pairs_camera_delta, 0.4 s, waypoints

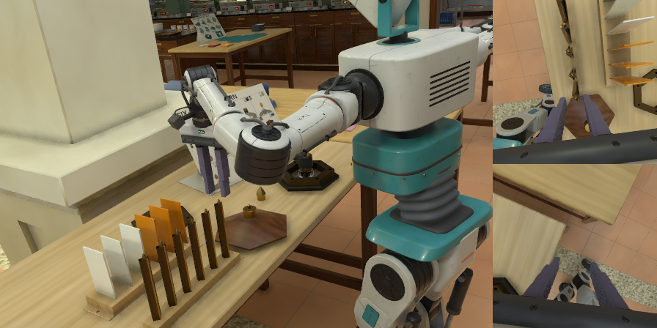R 513 -173 1653, 11 92 38, 94 2 -34, 62. L -67 59 1114, 12 92 39, -83 -13 55, 34. Base. Camera 1502, -11 -92 -38

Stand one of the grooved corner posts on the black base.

R: position x=+0 y=+0 z=+0 | L: position x=+4 y=+51 z=+22 rotation rx=-0.4 ry=-0.2 rz=+0.7 | base forward=+0 left=+0 turn_left=+0.0
